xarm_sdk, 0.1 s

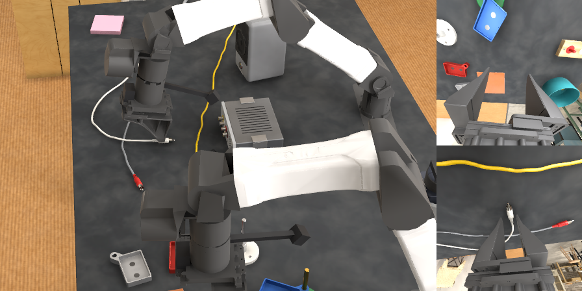R 537 -199 24, 20 6 -98, -16 99 3, 28. L 399 291 115, 0 0 -100, -2 100 0, 75. Camera 459 974 1023, -3 -75 -66, -100 3 1
right.set_servo_cartesian([536.6, -198.6, 23.9, 178.5, 12.2, -171.1])
right.set_gripper_position(314)
left.set_servo_cartesian([399.0, 291.4, 114.6, -179.9, -0.2, -178.8])
left.set_gripper_position(850)

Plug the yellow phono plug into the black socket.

right.set_servo_cartesian([536.0, -198.4, 23.9, 178.4, 12.0, -171.6])
